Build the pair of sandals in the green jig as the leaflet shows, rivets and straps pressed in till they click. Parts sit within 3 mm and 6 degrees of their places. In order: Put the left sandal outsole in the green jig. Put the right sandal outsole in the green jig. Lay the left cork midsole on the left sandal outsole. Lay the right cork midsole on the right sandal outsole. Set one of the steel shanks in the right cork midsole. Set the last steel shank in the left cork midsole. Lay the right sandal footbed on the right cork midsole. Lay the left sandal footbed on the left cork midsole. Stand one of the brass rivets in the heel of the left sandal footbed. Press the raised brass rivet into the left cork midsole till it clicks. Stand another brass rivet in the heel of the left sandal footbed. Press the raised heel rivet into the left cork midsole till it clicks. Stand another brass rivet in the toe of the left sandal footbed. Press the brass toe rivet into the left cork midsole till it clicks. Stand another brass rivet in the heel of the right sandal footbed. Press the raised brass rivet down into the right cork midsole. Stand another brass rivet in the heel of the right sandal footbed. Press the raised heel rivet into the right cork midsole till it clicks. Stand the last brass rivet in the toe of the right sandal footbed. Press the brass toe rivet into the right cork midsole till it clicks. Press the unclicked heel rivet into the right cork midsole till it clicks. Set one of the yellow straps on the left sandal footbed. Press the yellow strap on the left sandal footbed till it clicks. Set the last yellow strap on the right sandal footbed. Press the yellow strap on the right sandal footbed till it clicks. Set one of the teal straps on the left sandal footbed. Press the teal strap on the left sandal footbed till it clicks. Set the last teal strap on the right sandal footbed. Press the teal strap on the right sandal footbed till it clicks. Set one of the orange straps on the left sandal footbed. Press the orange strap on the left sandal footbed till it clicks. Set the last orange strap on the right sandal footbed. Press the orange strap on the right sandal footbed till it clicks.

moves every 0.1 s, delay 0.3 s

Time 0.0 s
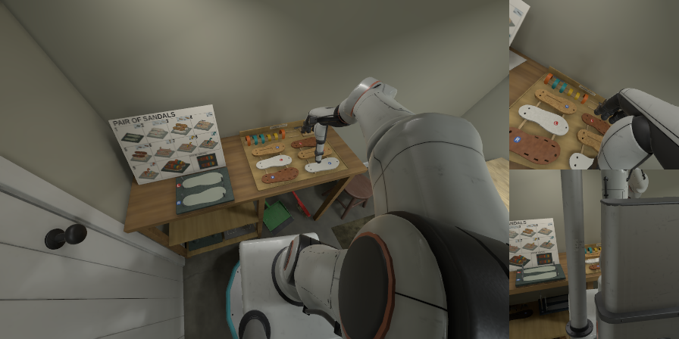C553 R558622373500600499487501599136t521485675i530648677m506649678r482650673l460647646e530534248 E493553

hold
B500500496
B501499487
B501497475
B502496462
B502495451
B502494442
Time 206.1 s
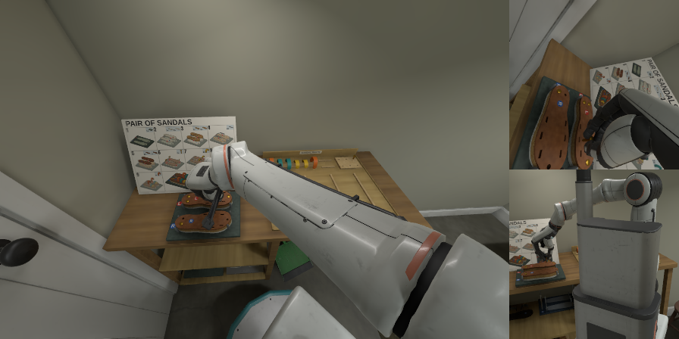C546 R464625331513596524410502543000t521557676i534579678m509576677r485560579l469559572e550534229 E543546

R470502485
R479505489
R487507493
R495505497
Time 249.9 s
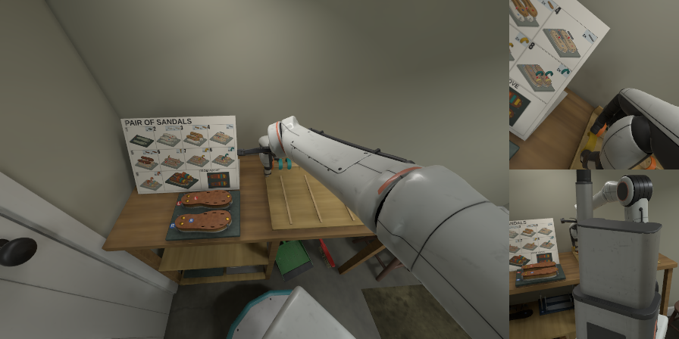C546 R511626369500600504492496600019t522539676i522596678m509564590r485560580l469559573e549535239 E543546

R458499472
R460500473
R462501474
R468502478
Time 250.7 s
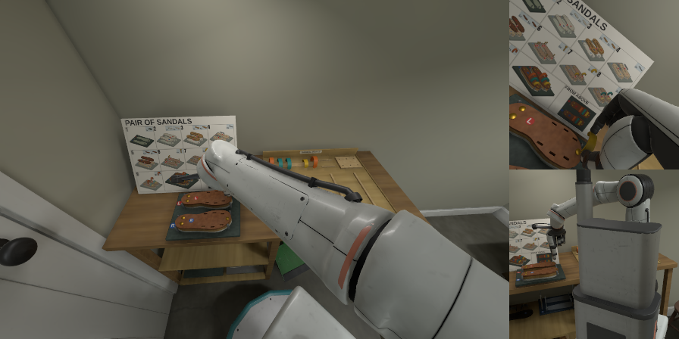C546 R477627346500600505492495600019t522539676i522596678m509564590r485560580l469559573e547534233 E543546

R500501499499500501500
hold
R501499500
hold
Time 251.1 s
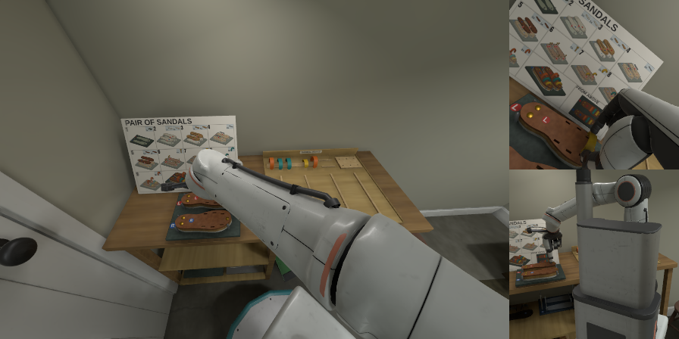C546 R473630344500600504491496600019t522539676i522596678m509564590r485560580l469559573e545534234 E543546

hold
R501500500
hold
R502500500
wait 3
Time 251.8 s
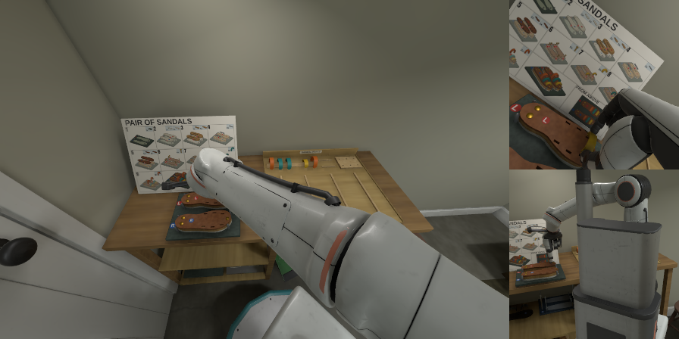C546 R473630344500600503492497600019t522539676i522596678m509564590r485560580l469559573e545534234 E543546

R500501499
R500503498
R501504499
R501504499
R501504499
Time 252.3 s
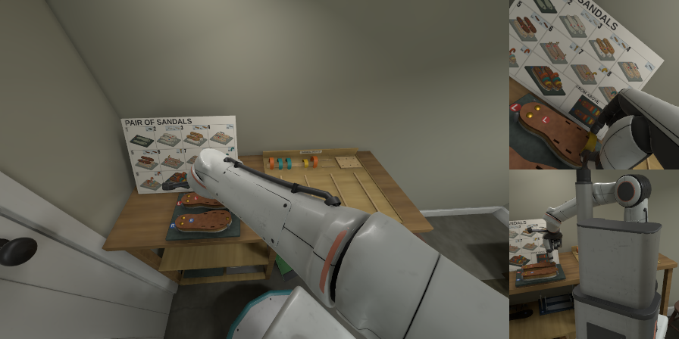C546 R473630344500600503492497600019t522539676i522596678m509564590r485560580l469559573e545534234 E543546

R501503499
R501502500
hold
hold
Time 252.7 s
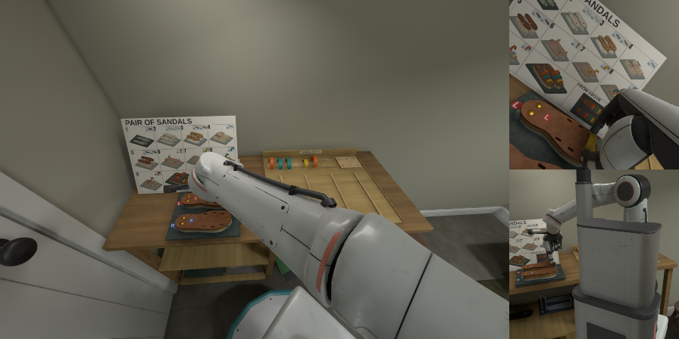C546 R473632343500600503492497600019t522539676i522596678m509564590r485560580l469559573e545534235 E543546

Rt502513497i501487497m500500499
Rt501504499i501496499m500500499
Rt500499500i500501500m500500501
Rt500499500m500500501
Rt500498500i500502500
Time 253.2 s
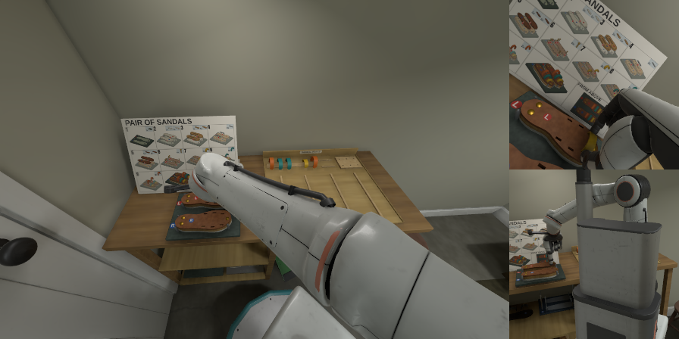C546 R473633344500600503492497600019t522539676i521596678m509564589r485560580l469559573e545534235 E543546

Rt500498500i500502500
Rt500498500i500502500
Rt500498500
R501499499t500498500i500499500
R501495500t500498500i500499500
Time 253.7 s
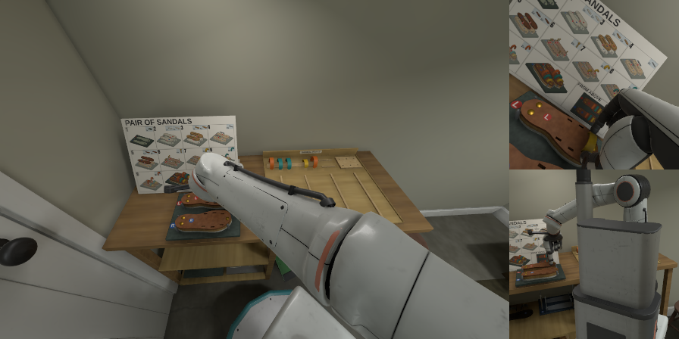C546 R473633344500600503492497600023t522537676i522599678m509564590r485560580l469559573e545534235 E543546

R501491500t500498500m500499501r501499501l500499501
R501488500499500500500m500499507r501500505l500497504
R500488500m500498510r501498505l501496505
R500491501m500498510r500498510l501498507
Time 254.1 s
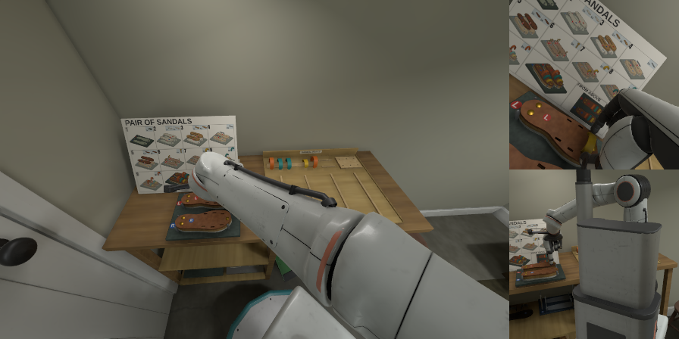C546 R473632344500600503492497600025t521535676i522598678m509564590r485560580l469559573e545534235 E543546

Rm500498506r499498507
Rm500500503r499499506l501500503
Rm500500503r500500503l501500502
Rt500502500i500497500m499501504r500500503l501500504
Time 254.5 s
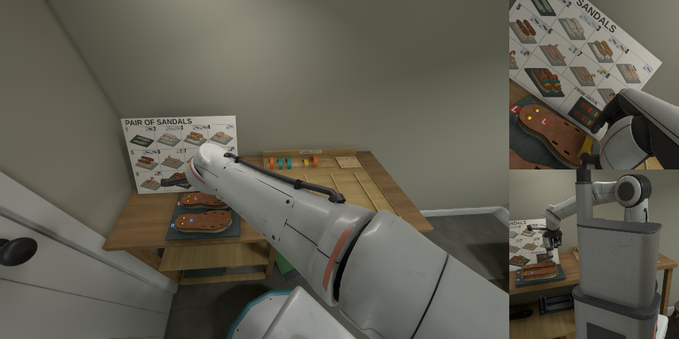C546 R473628344500600502492498600024t521534676i522599678m509561600r487558588l469556579e546534234 E543546

Rt500508500i500491500
Rt500511500i500487500
Rt500511500i501487500
Rt500509500i500493499
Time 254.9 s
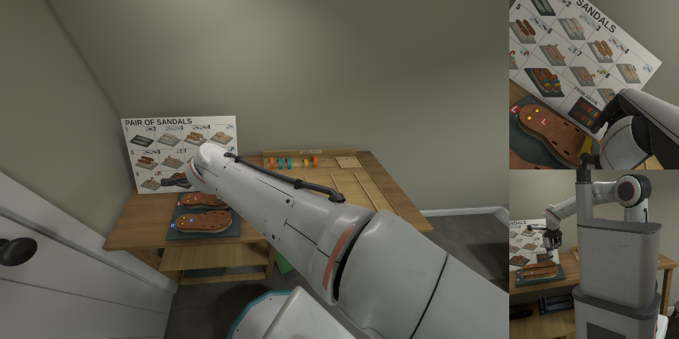C546 R473628344500600502492498600023t521535676i522597678m509561604r486557593l470556583e546534234 E543546

Rt500503499i500494498
Rt502517494i503480493m500500497r500500497l500500497
Rt500502501i500500501m500501500r500499500l500499500
Rt501510497i502492497m500500498r500500499l500500499
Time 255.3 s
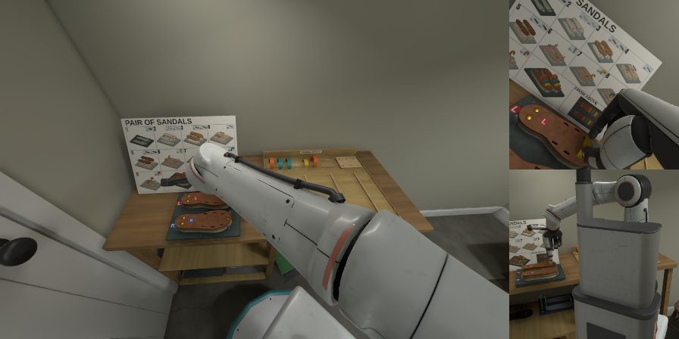C546 R473628344500600502492498600004t522548676i523584678m508561606r486557594l470556585e546534234 E543546

Rt501514495i502489495m501500495r500500496l501501496
Rt499500500i500502500m500500501r500501501l500500501
Rt499493503i498509503r500500502
Rt499492503i498510504m500500503r500500503l500500503
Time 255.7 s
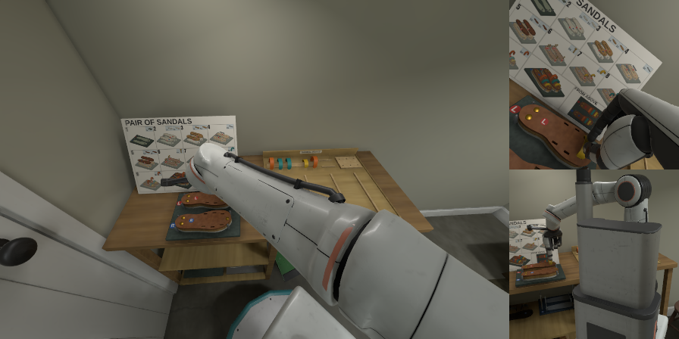C546 R473628344500600502492498600000t522556674i524575675m508562604r486557593l470555583e546534234 E543546

Ri499506502m500500501r500500501l501500501
hold
hold
R501500499
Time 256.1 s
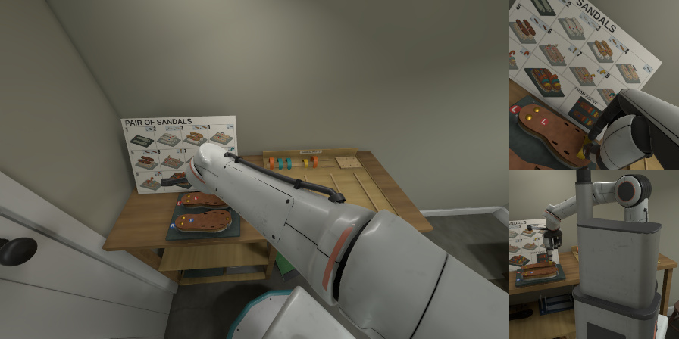C546 R473628344500600502492498600001t521550677i523583678m509562605r486557593l470555584e546534234 E543546

R501502499
R501504500
R501507500
R501509499
R501512498t500501500
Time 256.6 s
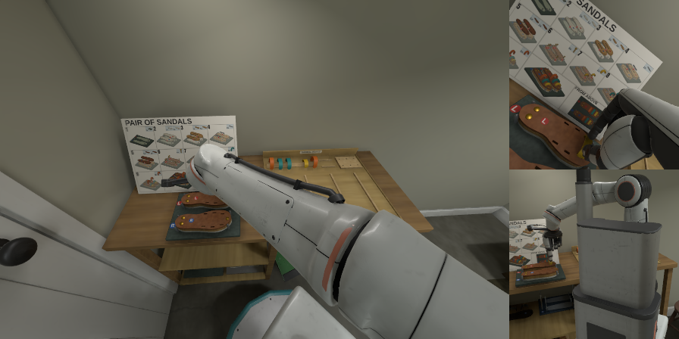C546 R473628344500600502492498600002t521549677i523583678m509562605r486557594l470555584e545534234 E543546

R502515498
R502518498i499501500
R502521498t501501500
R502521498
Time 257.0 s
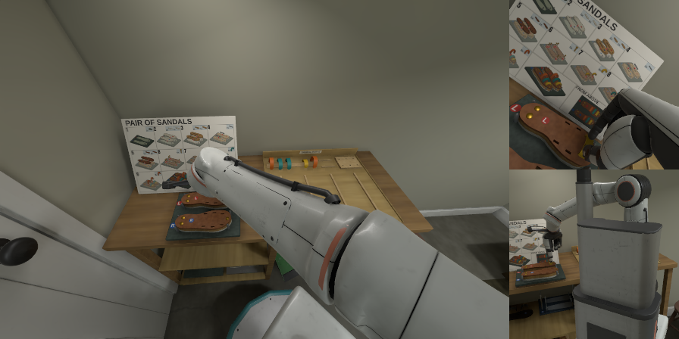C546 R473630344499600503491497600002t521549676i523583678m509562605r486557594l470555584e545535235 E543546

R502519498t502505499i501496499m500500499r500500499
R502511499t502506499i501494499m500500497r500500497l500501498
R502501500m500500496l500501497
R502496500m500500496r500501497
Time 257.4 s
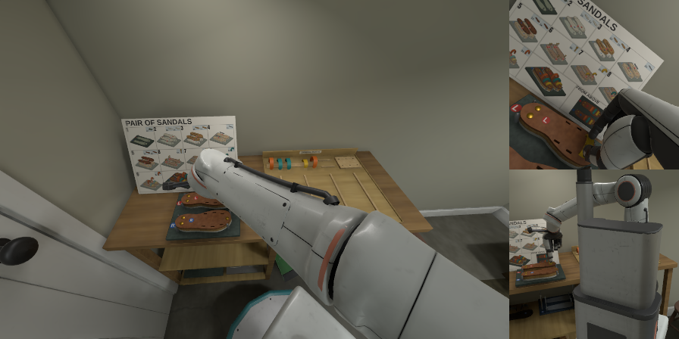C546 R472630344499600503491496600002t520549676i522584678m509562605r486557594l470555584e545535235 E543546

R502493500r500501498l500500498
R501494499m500500498r500501498l500500498
R501496499t499495501i499504501m500500503r500500503l500500503
Rl500500503
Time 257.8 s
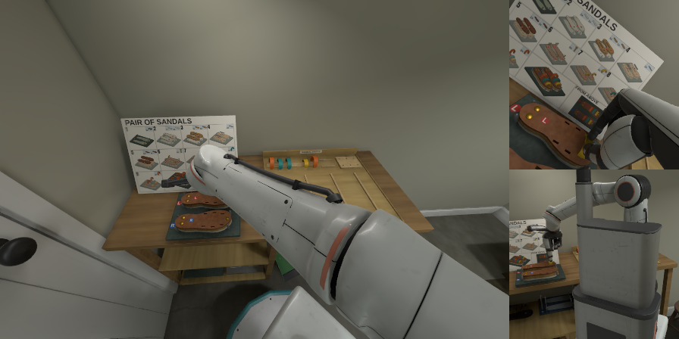C546 R473628344500600502492498600000t522553676i523580677m509562601r486557590l470556582e545534235 E543546

R501499500
R502499500t500496500i499504500m500500502r500499502l501499501
R506496503t500492500i499509500m500500502
R512493506t500487500i499514500
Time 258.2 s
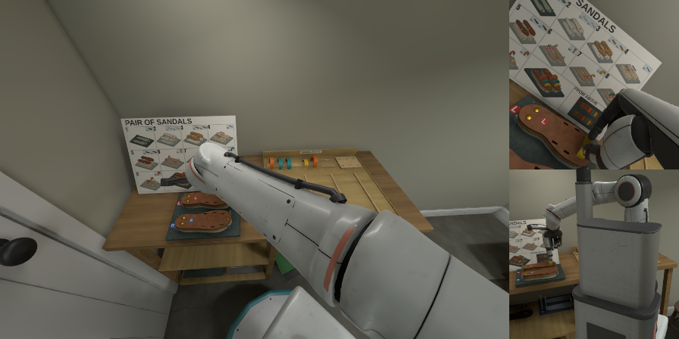C546 R473627344500600502492498600000t521550676i523582678m509562603r486558593l469556584e546534234 E543546

R520493511t500484500i499517500
R527496515
R534498520
R540499523
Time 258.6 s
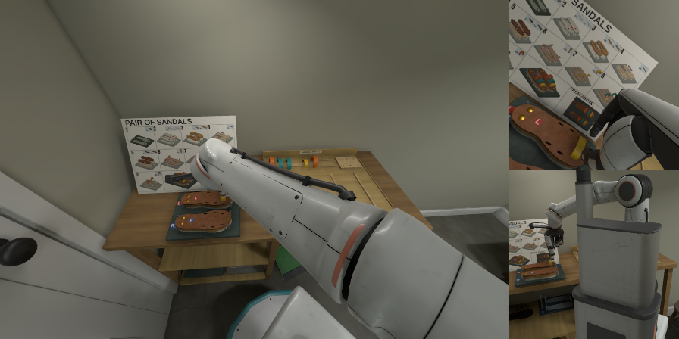C546 R477626346500600502491498600016t521540676i522593678m509562606r486557594l470555584e546534234 E543546

R544499525
R545499525501501499500
R546499526
R545500526
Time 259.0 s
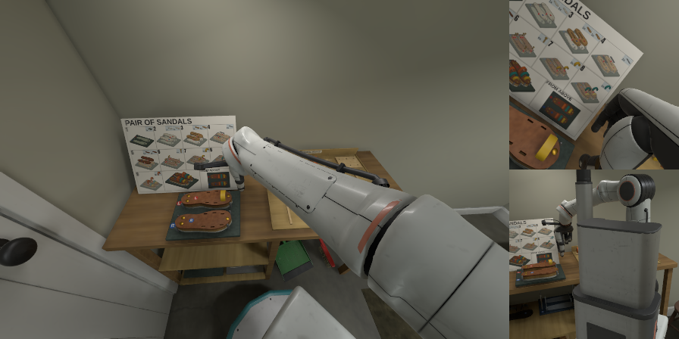C546 R492625355499600501491498600029t521531676i521602678m509562606r486557594l470555584e548534234 E543546

R545500525
R545499525
R545499525502501500500
R546500526
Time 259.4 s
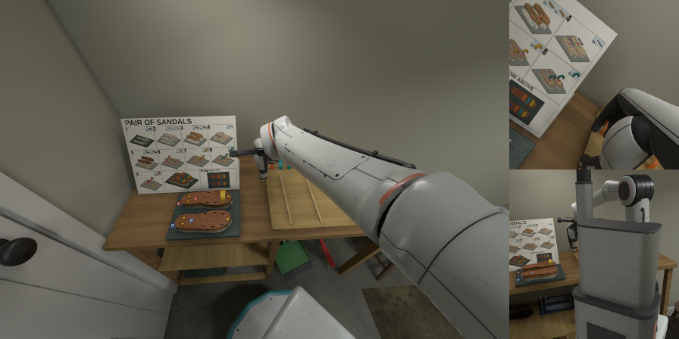C546 R514625369500600502492498600029t521531676i521602678m509562606r486557594l470555584e549535239 E543546

R546500525
R546499525501501499500
R545499525
R543499525
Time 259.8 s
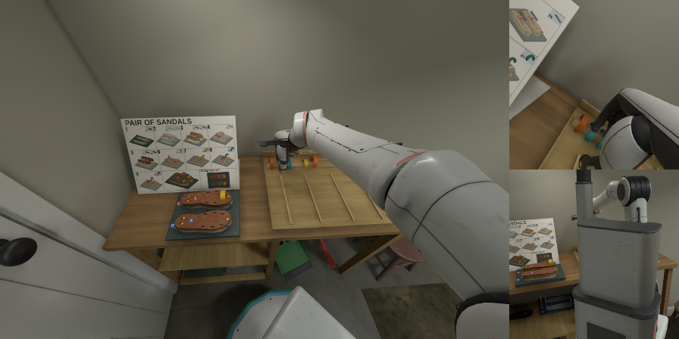C546 R531625379499600503492497600029t521531676i521602678m509562606r486557594l470555584e550536244 E543546

R542501524
R540504522
R530511516
R520517511
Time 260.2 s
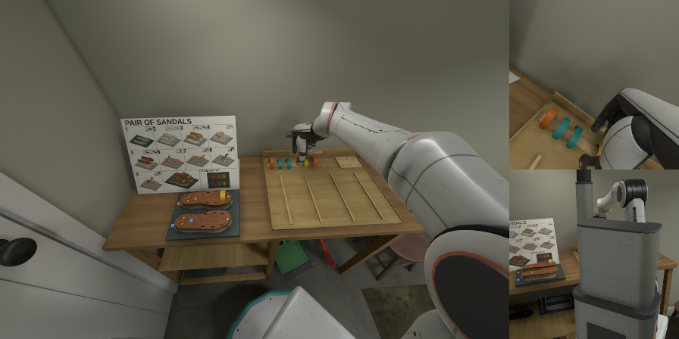C546 R550625391499600503493497600029t521531676i521602678m509562606r486557594l470555584e553538254 E543546

R510518505
R503516500
R500509498
hold
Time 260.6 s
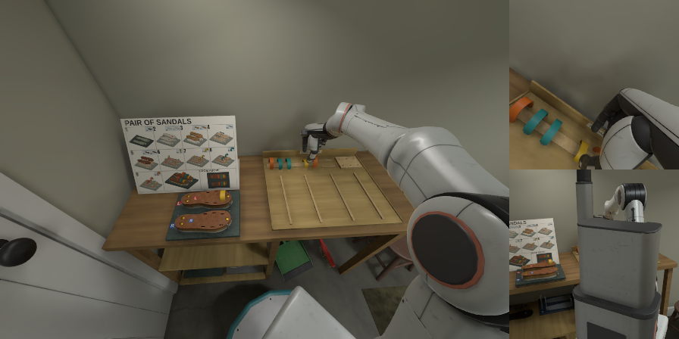C546 R562631398499600503493497600030t521531676i521602678m509562606r486557594l470555584e557542263 E543546

hold
hold
hold
hold
